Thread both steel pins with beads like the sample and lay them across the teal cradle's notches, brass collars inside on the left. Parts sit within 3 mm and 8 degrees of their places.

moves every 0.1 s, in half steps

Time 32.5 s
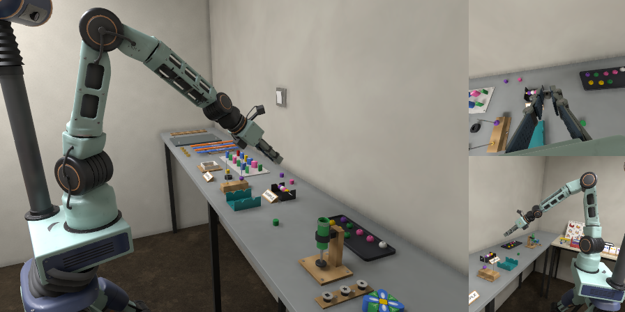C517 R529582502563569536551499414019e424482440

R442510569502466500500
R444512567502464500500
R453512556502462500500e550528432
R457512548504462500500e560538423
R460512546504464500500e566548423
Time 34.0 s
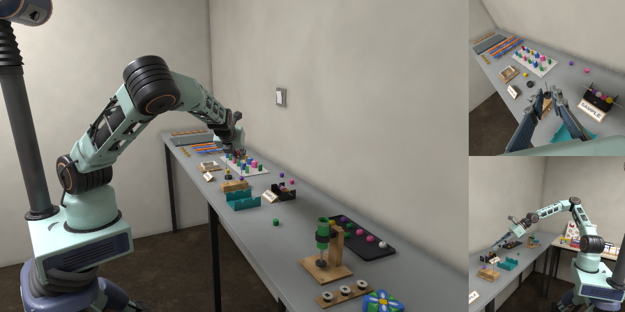C517 R500589536519565574597500475019e458512407

R503502520
R508502540
R509502551
R510502547
R506502534
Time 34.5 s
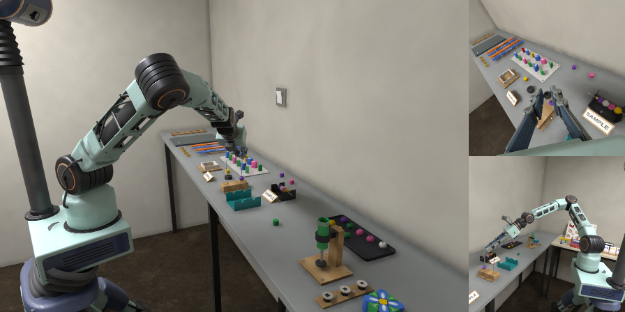C517 R502590546519565574597500475019e462511417

R503504520
R502508508
R502510504
R502514502
R500520502
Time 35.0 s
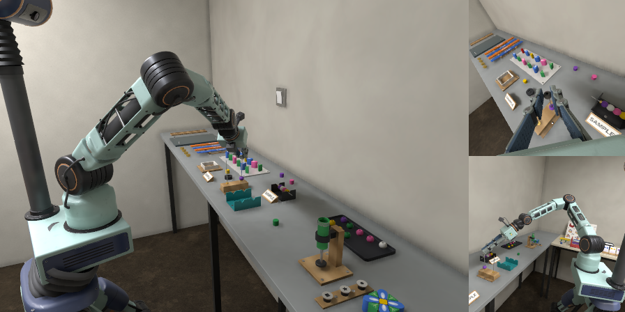C517 R503593549520565574597500474019e463510422

R500538502
R500556502
R498564502
R498560502
R500546502498498500500
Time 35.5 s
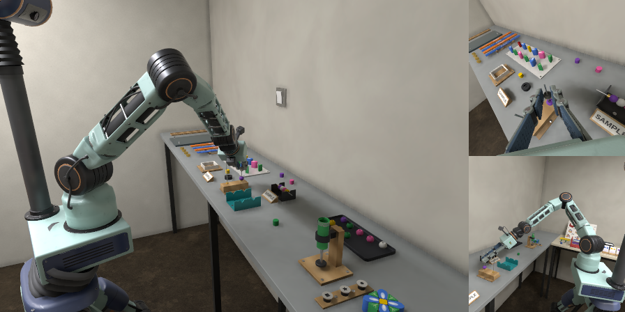C517 R503607549520564574597500474019e464508432

R502532502
R504516500500500500500
R504506500
hold
hold
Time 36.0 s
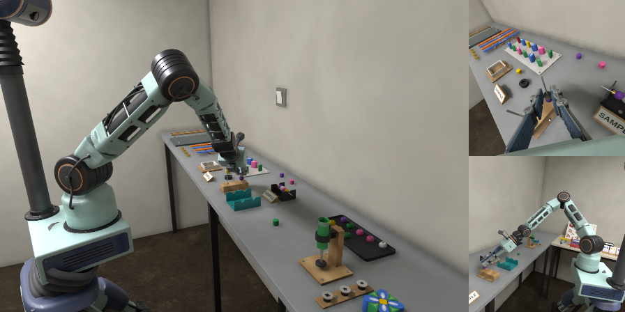C517 R502611549519564574597500475019e465509435

R502500500500500500510
R500496496500500500508
R497480482
R496462464498502500500
R513444445496508500500e476496421
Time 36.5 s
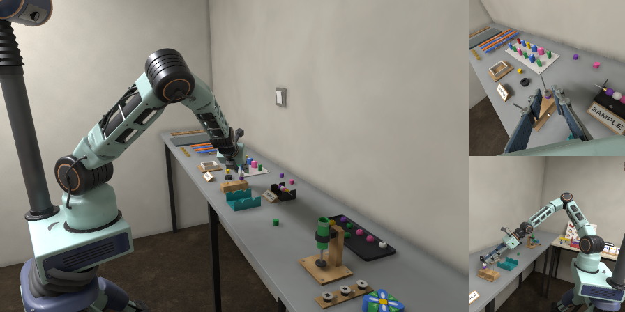C517 R502605543520565573596500474027e464509427

R531432438496514502500
R543428436494518504500
R553430437492520504500
R559436435492520504500
R562448429494522504500
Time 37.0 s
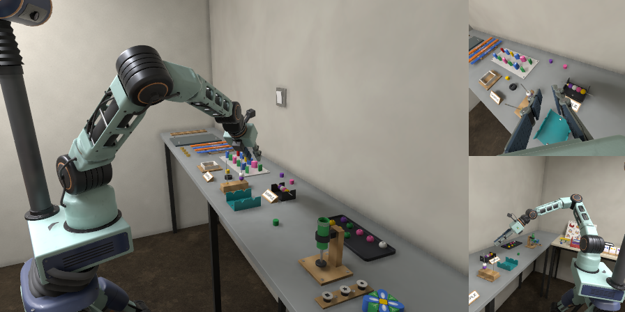C517 R515587525530571564590500457027e455508409

R568462421496526502500
R570474420496528502500
R572488420498528502500e472484493
R572496418498528500500
R572498416498528500500
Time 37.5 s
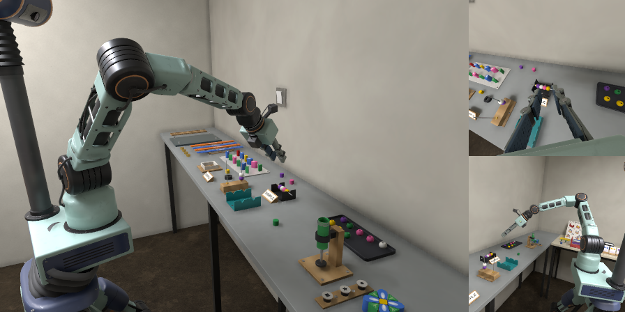C517 R534582503544573552576500435027e447505404

R570500416498528500500
R575500414500528498500
R572498416502528496500
R570502418502528496500
R570506418502528496500
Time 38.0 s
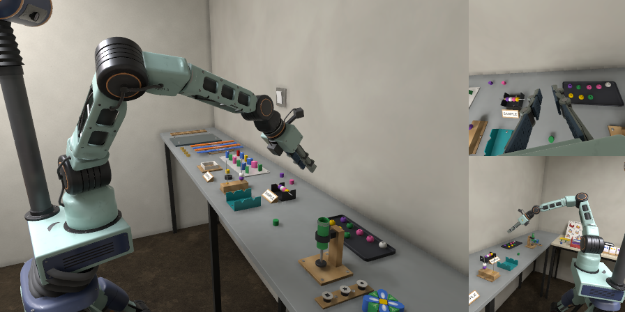C517 R554582479558571540556500417027e446504403

R568516421502526494500
R568528421502528494500
R564542425502526494500
R558554433502522492500
R551562443502520494500
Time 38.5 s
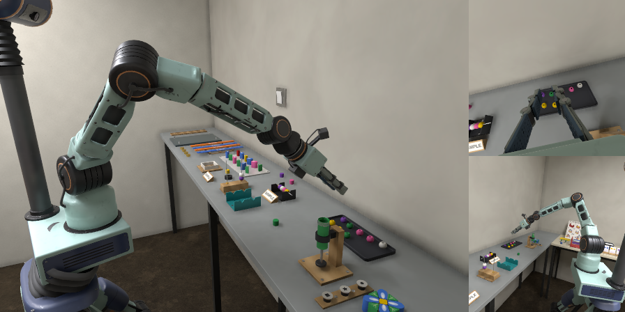C517 R572594458569567527536500407027e451505409

R544562454502518494500
R542568464500514494500
R543572476500512496500
R539568486500508498500
R528552497
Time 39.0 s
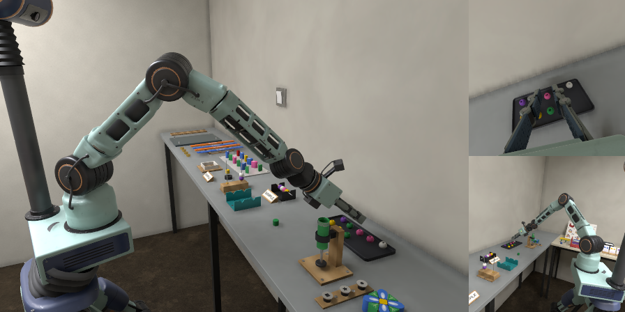C517 R583612451574565520526501403027e463509428

R514532503
R506516504
hold
hold
hold
hold
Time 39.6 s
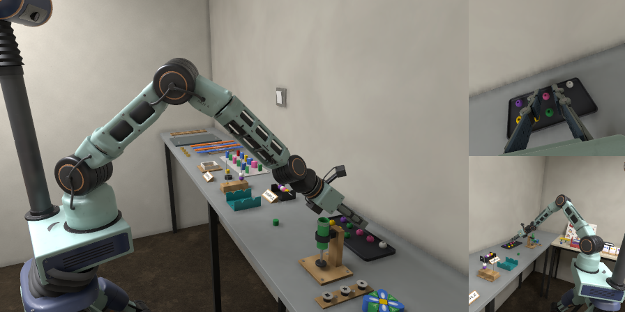C517 R584615451574565520525500403027e467512431

R505516510
R511534519
R513540519
R511532513
R508522506
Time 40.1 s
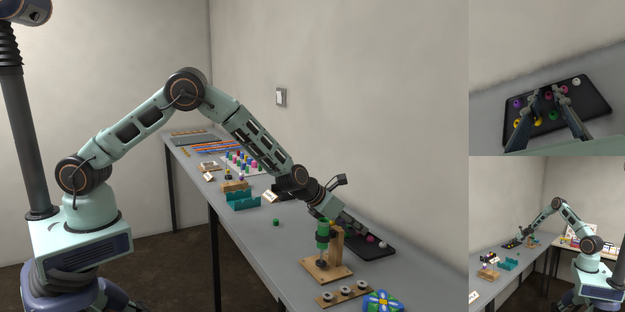C517 R587623455574565520526500403027e471516437

R504512502
R500504500
hold
hold
R500500500500500500488
hold
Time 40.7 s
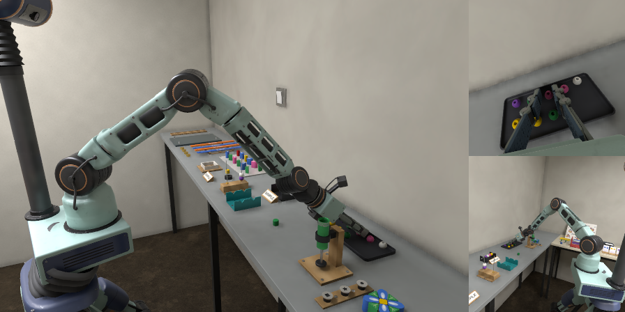C517 R587624455574565519525500403027e472517438

hold
hold
hold
hold
R500496500500500500494
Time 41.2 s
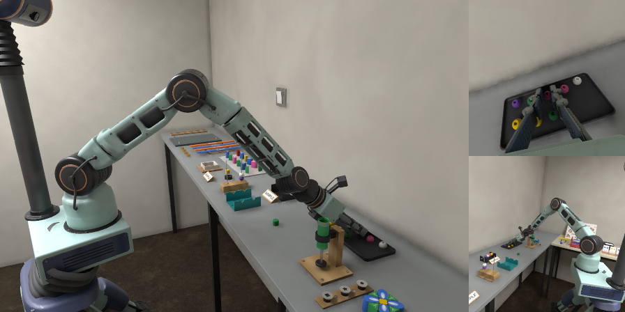C517 R587624455574565519525500403019e472518438

R498476502
R494454504
R490450505
R489460509
R496478506
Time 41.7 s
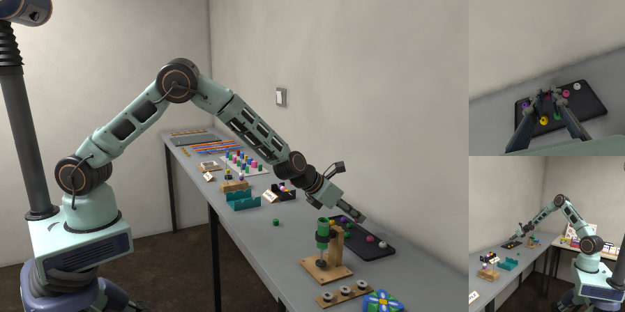C517 R585614456574565519525500403019e467511436

hold
hold
hold
R489478509500502498500
R479454521500506496500
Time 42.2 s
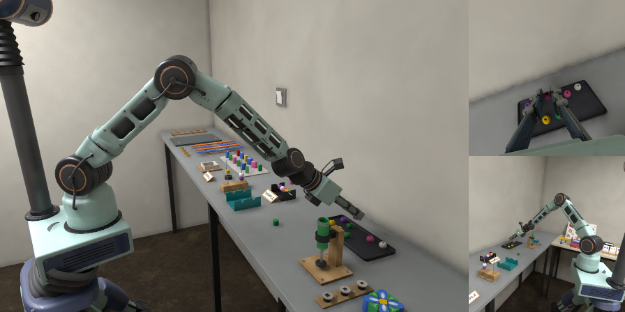C517 R584610458575564519524500403019e466509437

R466432534500508494500
R460424538500510494500
R454422544502510494500
R447426547502510494500e424452584
R443434553500506494500e422460580
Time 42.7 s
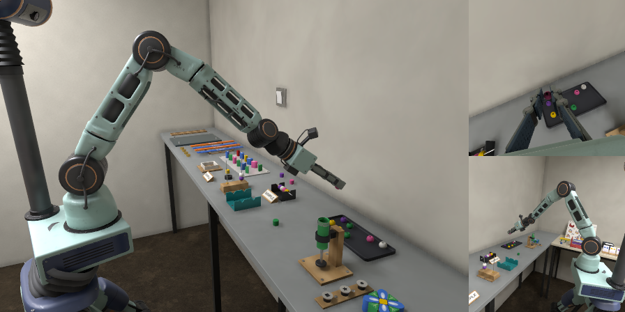C517 R571590469580559513516500401019e449495457

R439440561500500494500e421464558
R431458564500496496500e424472546
R426476570500492498500e428480542
R424490574500490498500e432486547
R422498574500488498500e434492547
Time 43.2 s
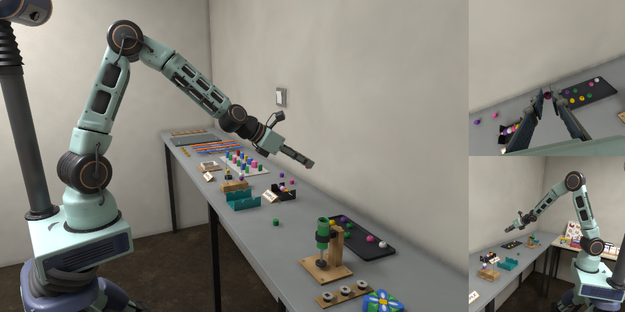C517 R552582488581556518522500402019e428488471

R422500574500482500500e438492533
R420502576500476500500
R422502574500472502500
R424504572498466504500
R420508574498466504500
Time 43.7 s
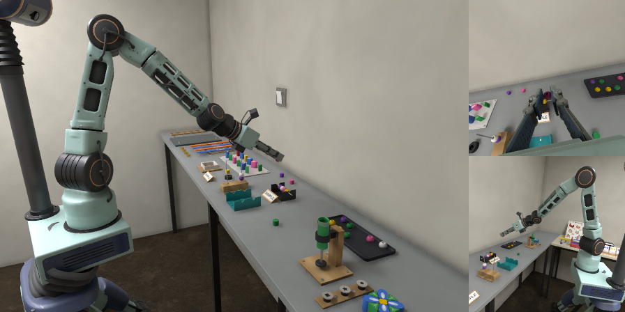C517 R531582508574557537545499411019e415484471

R422512570500470504500
R437512559498468504500
R456510542496466504500
R466510532496464504500
R464510530496462504500
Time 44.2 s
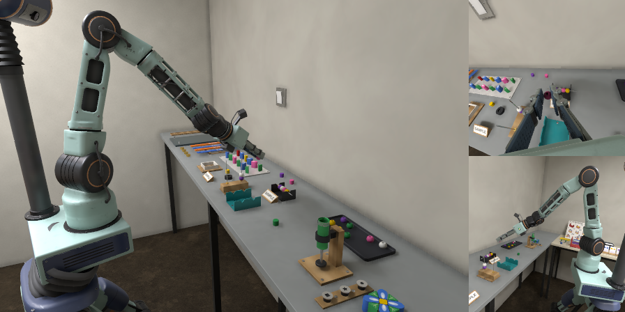C517 R517585521557560556571499429019e414482465

R462512530496462504500
R464510532498464502500
R462512534496464502500
R460514532496464504500
R460512532496464504500
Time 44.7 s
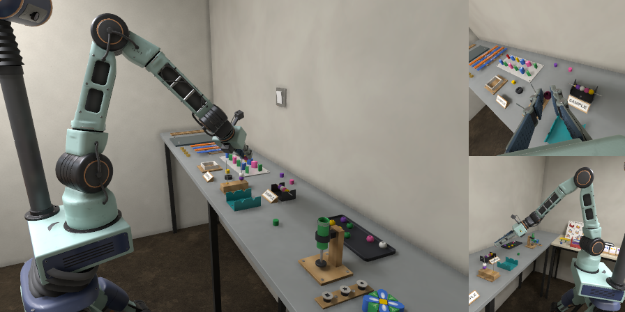C517 R506588531533563570591499458019e419484467

R462512534496466502500
R471508527498474502500
R479506517500482502500
R489502509
R496502504500498500500
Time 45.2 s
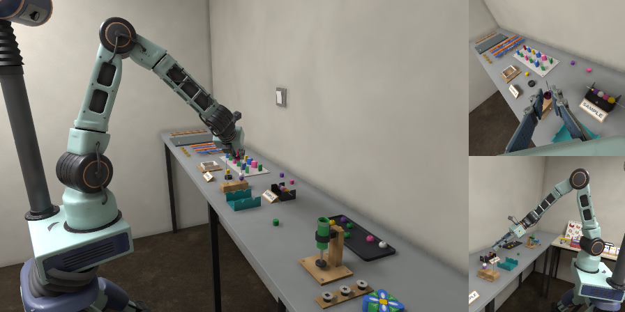C517 R500589536520564574597500474019e422486471

hold
hold
R505502518
R510502539
R513504549
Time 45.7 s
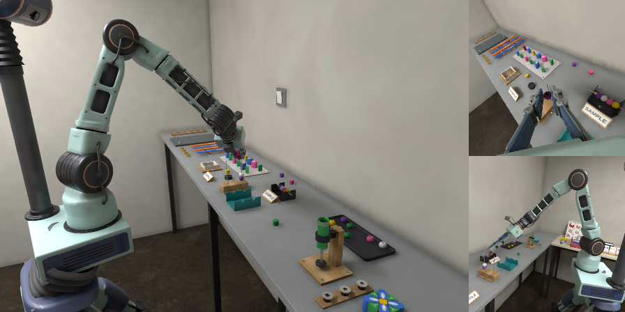C517 R502590542519565574597500475019e423487473

R514502547
R512502537
R509504526
R505506516
R502508508
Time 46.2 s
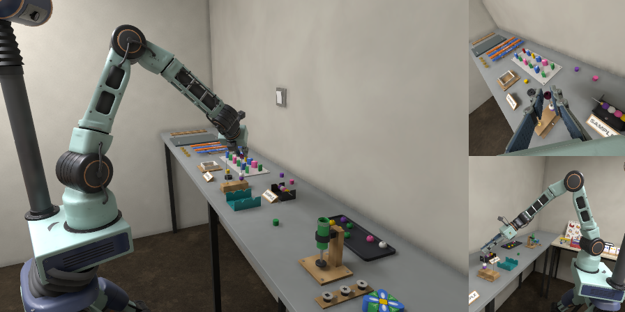C517 R504591549520565574597500475019e425490479

R500510502
R500514500
R498526500
R496538500
R494552498
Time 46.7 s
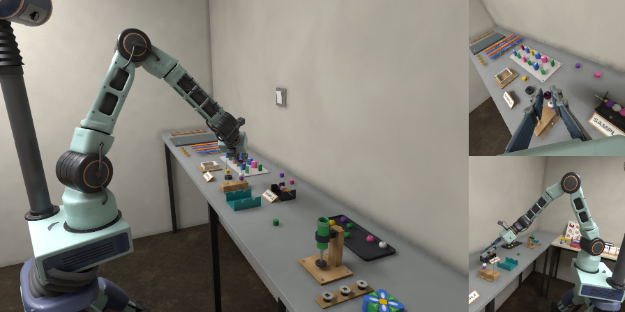C517 R504599550520564574597500474019e428492481

R494554498
R496544498
R498530498
R498514498
R500504500
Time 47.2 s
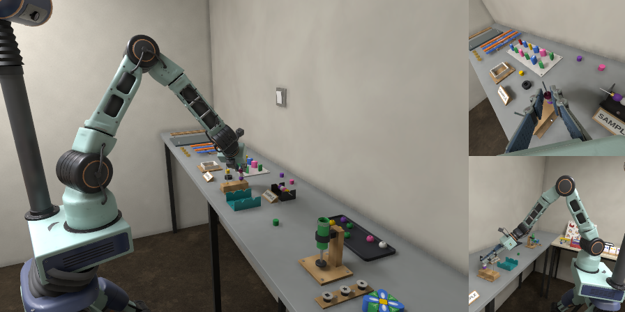C517 R503607549520564574597500474019e432496486

hold
hold
hold
R500502500500500500510
R500500500500500500508
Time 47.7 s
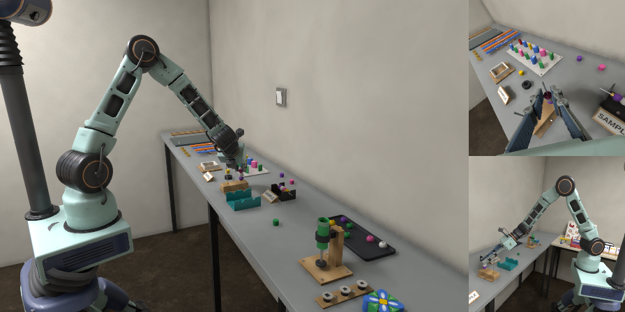C517 R503607549520565574597500474024e432496486

hold
hold
R498492492
R495476476
R502458456500502500500
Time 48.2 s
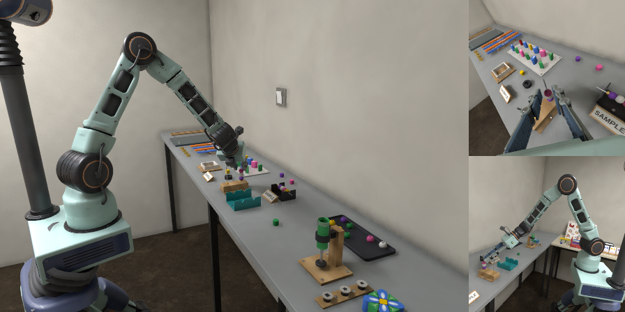C517 R502604545520564574597500474027e431494483

R519446439498510502500
R540438432496516502500
R552438429494520502500
R560442427494522502500
R562450425496524502500
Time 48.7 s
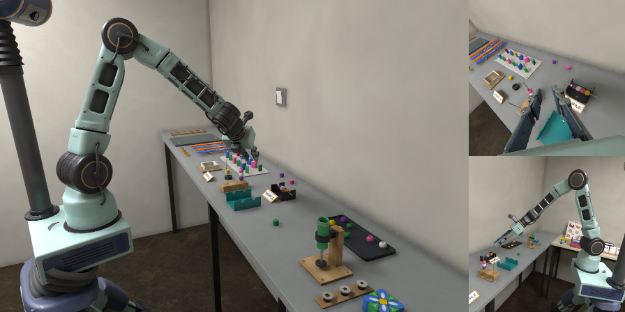C517 R515587526531567567591500458027e424486470

R566458421496526502500
R566476419496526502500e504500494
R570488418498526502500
R570496418500526500500
R572500416500526498500
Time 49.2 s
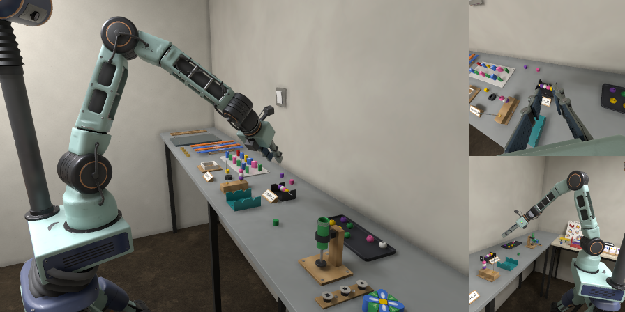C517 R533582503545569556578500437027e427486468

R570500416500526498500
R570506416500528498500
R570516416500528498500
R568532421502526498500e551530517
R564548427502524496500
